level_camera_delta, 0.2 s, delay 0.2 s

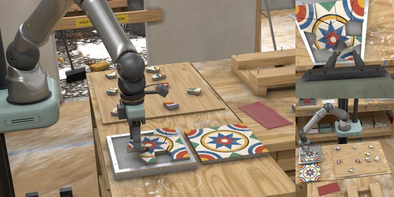R -69 647 1264, -1 100 0, 19 0 -98, 50. Base. Camera 723, -2 38 92, 100 5 0

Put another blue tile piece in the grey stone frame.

R502506460500502499490 B500500500
